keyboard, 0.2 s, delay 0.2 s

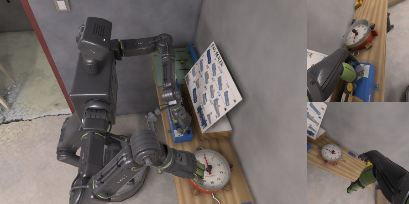R 97 666 257, 0 100 0, 100 0 5, 96, tips 15 -12 123, 21 106 124, 4 106 125, -13 107 122, -28 104 102. L 165 1008 606, 1 100 2, -71 -1 71, 11, tips 15 -28 124, 16 -63 126, 7 -46 63, -10 -43 56, -22 -42 51. Base. Camera 1095, 2 79 62, 100 -3 0

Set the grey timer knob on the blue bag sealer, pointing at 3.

L> x11
